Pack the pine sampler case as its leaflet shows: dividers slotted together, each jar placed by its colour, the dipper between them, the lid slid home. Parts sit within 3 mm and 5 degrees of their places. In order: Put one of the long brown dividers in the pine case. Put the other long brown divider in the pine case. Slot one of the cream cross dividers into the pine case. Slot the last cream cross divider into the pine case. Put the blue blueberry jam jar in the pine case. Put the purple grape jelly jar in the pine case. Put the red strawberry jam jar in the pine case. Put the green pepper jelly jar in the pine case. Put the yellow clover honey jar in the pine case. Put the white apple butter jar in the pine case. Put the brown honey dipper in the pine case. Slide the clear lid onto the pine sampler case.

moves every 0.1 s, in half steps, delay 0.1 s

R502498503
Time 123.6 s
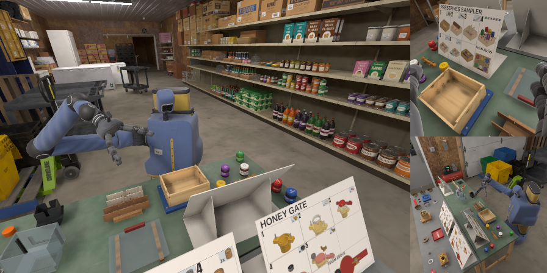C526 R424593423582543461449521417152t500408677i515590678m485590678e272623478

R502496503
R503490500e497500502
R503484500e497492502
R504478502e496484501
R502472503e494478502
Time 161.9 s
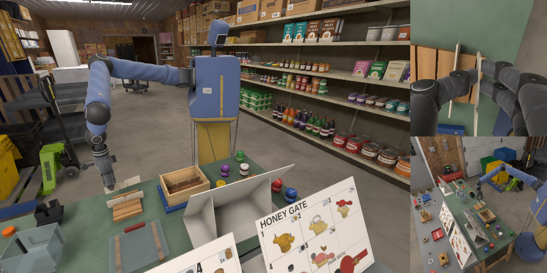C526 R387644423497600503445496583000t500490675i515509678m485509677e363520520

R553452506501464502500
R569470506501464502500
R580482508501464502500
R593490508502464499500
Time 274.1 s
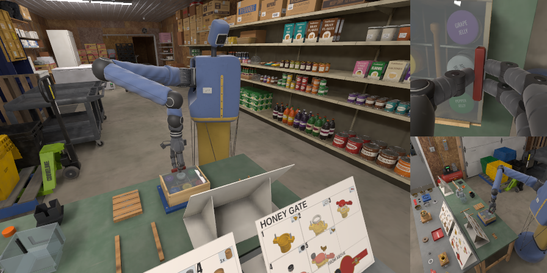C526 R462647458500599489458510590010t500484676i515516678m485516678e371525511

R503496500500500500500t500496499i500503499m500503499
Rt500494500i500505499m500506499
Ri500505499m500506499
Rt500496501i500504500
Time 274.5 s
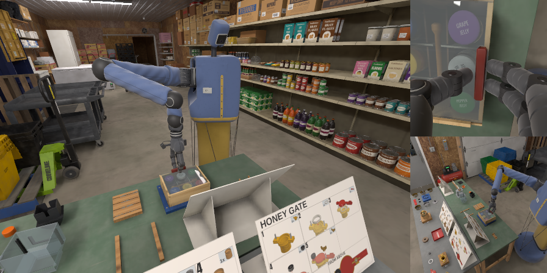C526 R462647458500599489458510590018t500479675i515520678m485520678e371525511

Ri500502501m500501500
hold
hold
Rt500499500
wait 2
R504490502
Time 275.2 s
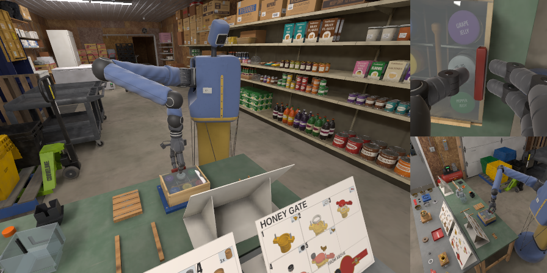C526 R462647458500599489458510590026t500475676i515524678m485523678e371525511

R503478500e501486504
R501460504
R499442508497500500500
R493430521490500497500
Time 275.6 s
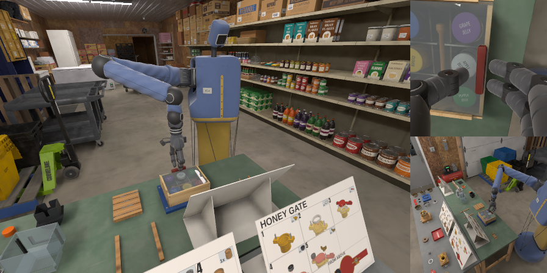C526 R462641458501599488458511590026t500475676i515524678m485523678e371522512

R486424537481500492500
R481426546476500489500
R482438545477500490500e431494580
R487450536482500494500
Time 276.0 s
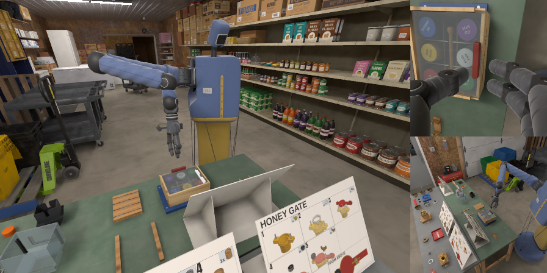C526 R459626465507596474460526588026t500475676i515524678m485523678e359518525

R496464524488500494500
R498480514495500497500
hold
hold
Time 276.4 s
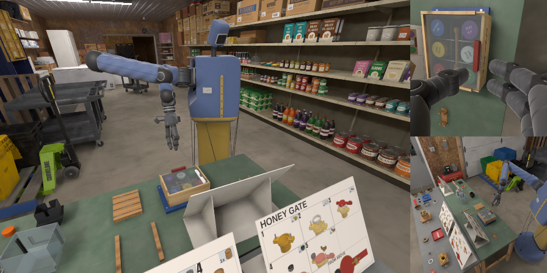C526 R457620469510594467461535585026t500475676i515524678m485523678e351517534

hold
hold
hold
hold
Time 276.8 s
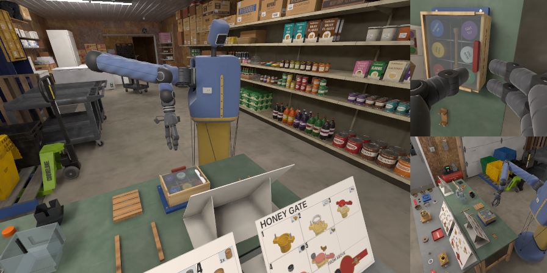C526 R457620469510594467461534585026t500475676i515524678m485523678e351517535

hold
hold
hold
hold
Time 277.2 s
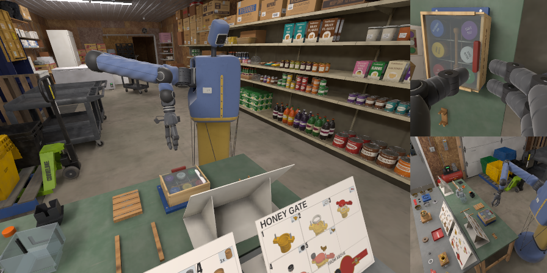C526 R457620469510594467461534585026t500475676i515524678m485523678e351517535

done
